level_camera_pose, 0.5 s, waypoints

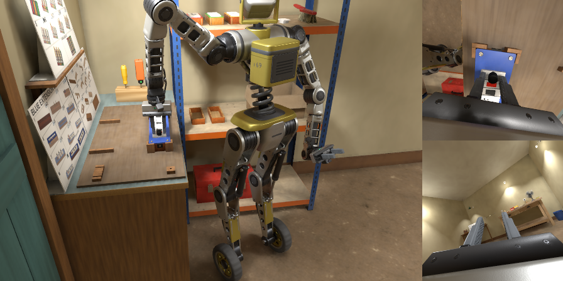R 543 724 1233, 30 -49 -82, -87 22 -45, 40. L -214 585 1189, 0 100 0, -100 0 -6, 31. Base. Camera 1504, 0 47 88, 100 1 0
R636681558530451418413522455040 L447646547500600500400500494031 B500500500

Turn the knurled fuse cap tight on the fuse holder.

L446646547500600500459500409031
